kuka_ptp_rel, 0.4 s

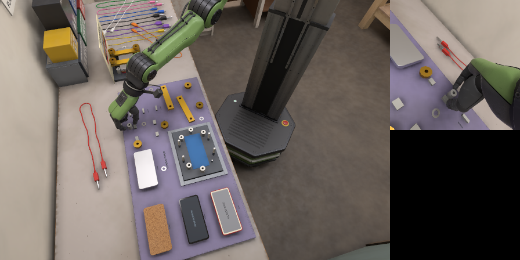R joints 42 14 43 -51 17, 691 -332 30, 0 0 -100, 92 -39 0, 15, tips 15 26 125, 15 67 125, 6 44 74, -10 40 66. Torso joints 804. Base. Camera 953 80 728, -44 -25 -86, -50 87 1

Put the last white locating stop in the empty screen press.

PTP_REL {A1 0.05, A2 0.00, A3 -0.11, A4 0.06, A5 -0.01}
GRIP(1.6)
SET_thumb({thumb_x -0.4, thumb_y 7.2, thumb_z 0.1})
SET_index({index_x 0.2, index_y -6.5, index_z 0.1})
